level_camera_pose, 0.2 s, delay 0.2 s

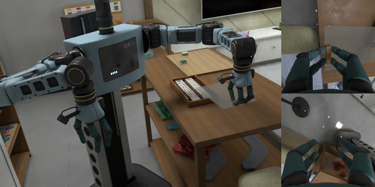R -187 460 688, 0 100 0, -70 0 72, 56, tips 19 -36 131, 19 36 131, -19 36 131, -19 -36 131. L 326 516 958, 3 99 14, -22 -13 97, 7, tips 18 12 130, 19 -12 130, -19 -12 130, -19 12 131. Base. Camera 648, -5 42 91, 99 11 0
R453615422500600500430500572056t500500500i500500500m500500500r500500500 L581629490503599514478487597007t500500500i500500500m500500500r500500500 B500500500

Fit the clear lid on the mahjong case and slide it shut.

R453615422501600500430501572056i500499500 L573634483502599514478486597000t500472483i500539472m500538472r500458467
